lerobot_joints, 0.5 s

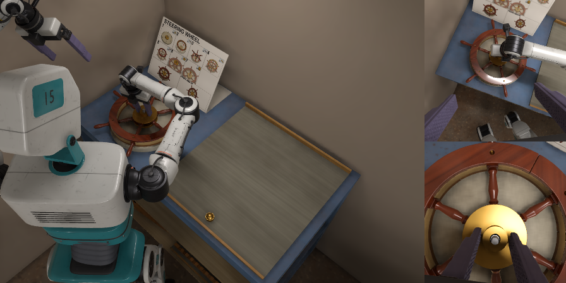R joints 90 20 -92 76 -99 86 78, 578 -107 86, 17 -6 -98, -38 -93 -1, 47. L joints 142 19 -84 67 -55 105 -130, 417 51 529, 27 -25 -93, -23 -95 19, 128. Torso joints 365. Base. Camera -511 -426 1311, 60 1 -80, 2 -100 0
{"right_j1.pos": 90.2, "right_j2.pos": 19.8, "right_j3.pos": -92.1, "right_j4.pos": 75.5, "right_j5.pos": -99.4, "right_j6.pos": 85.7, "right_j7.pos": 78.3, "right_grip.pos": 37, "left_j1.pos": 141.7, "left_j2.pos": 19.2, "left_j3.pos": -84.4, "left_j4.pos": 67.3, "left_j5.pos": -55.0, "left_j6.pos": 105.1, "left_j7.pos": -130.4, "left_grip.pos": 100, "t1.pos": 364.8, "forward.pos": 0.0, "left.pos": 0.0, "turn_left.pos": 0.0}

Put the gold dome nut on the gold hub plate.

{"right_j1.pos": 93.6, "right_j2.pos": 24.9, "right_j3.pos": -90.0, "right_j4.pos": 80.4, "right_j5.pos": -97.1, "right_j6.pos": 88.3, "right_j7.pos": 71.9, "right_grip.pos": 37, "left_j1.pos": 141.7, "left_j2.pos": 19.0, "left_j3.pos": -84.4, "left_j4.pos": 67.2, "left_j5.pos": -55.0, "left_j6.pos": 105.2, "left_j7.pos": -130.4, "left_grip.pos": 100, "t1.pos": 364.7, "forward.pos": 0.0, "left.pos": 0.0, "turn_left.pos": 0.0}
